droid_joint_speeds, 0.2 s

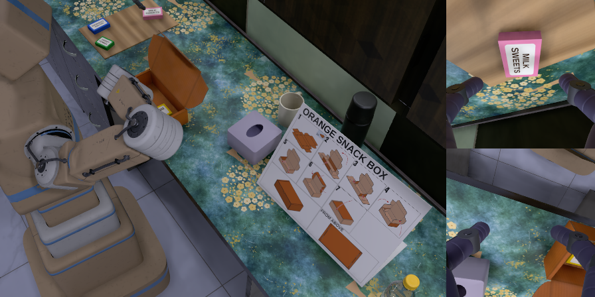R joints 137 36 -102 141 -70 25 86, 289 -208 960, 13 5 -99, -37 93 -1, 63, tips 0 -40 146, 0 39 147. L joints 108 46 -128 39 -50 39 -14, 575 530 889, 44 -19 -88, 39 92 0, 78, tips 0 48 146, 0 -47 147. Torso joints 411. Base. Camera 49 -988 2006, 30 52 -80, 86 -51 0

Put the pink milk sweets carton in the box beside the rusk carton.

[0.00, 0.00, 0.00, -0.01, 0.00, 0.00, -0.01, 0.50, 0.000, 0.000, 0.000, 0.000, 0.000, 0.000, -0.47, -0.28, -0.01, -0.48, 0.37, 0.20, 0.14, 0.37, 0.000, 0.000, 0.000, 0.000, 0.000, 0.000, 0.000, 0.000, 0.000, 0.00]
